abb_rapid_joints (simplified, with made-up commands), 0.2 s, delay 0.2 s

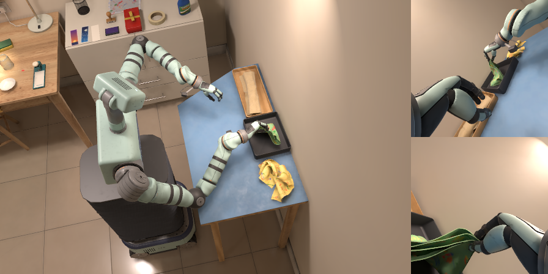R joints 51 14 -33 86 -8 -49 55, 674 -1 126, 75 9 -65, 60 30 74, 1, tips 13 28 106, 19 43 106, 2 41 107. L joints 45 87 -43 132 51 -42 65, 487 219 133, 33 -18 -93, -82 44 -38, 20, tips 13 -23 105, 18 -56 105, 3 -55 105. Torso joints 223. Base. Camera 353 -902 1616, 2 53 -85, 98 -19 -9
T_ROB_R: MoveAbsJ [51.0,13.9,-33.0,86.2,-7.8,-48.5,54.9], v10, fine, tool0;
T_ROB_R: g_MoveTo 1.0;
T_ROB_R: Set_thumb [12.8,28.4,106.1];
T_ROB_R: Set_index [18.9,42.5,105.7];
T_ROB_R: Set_middle [2.2,41.4,106.7];
T_ROB_L: MoveAbsJ [44.8,86.7,-42.6,132.0,50.8,-42.2,64.7], v10, fine, tool0;
T_ROB_L: g_MoveTo 19.5;
T_ROB_L: Set_thumb [12.9,-23.4,104.5];
T_ROB_L: Set_index [17.6,-55.6,104.8];
T_ROB_L: Set_middle [3.1,-55.4,105.2];
Set_torso [223.4];
Set_base [0.0,0.0,0.0];

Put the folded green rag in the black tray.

T_ROB_R: MoveAbsJ [49.0,16.9,-34.1,88.7,-1.6,-50.2,52.0], v100, fine, tool0;
T_ROB_R: g_MoveTo 0.0;
T_ROB_R: Set_thumb [14.1,45.3,101.1];
T_ROB_R: Set_index [16.7,33.0,102.0];
T_ROB_R: Set_middle [3.5,35.2,103.2];
T_ROB_L: g_MoveTo 19.3;
T_ROB_L: Set_thumb [12.9,-23.5,104.5];
T_ROB_L: Set_middle [3.2,-55.2,105.2];
Set_base [0.0,-0.1,0.0];
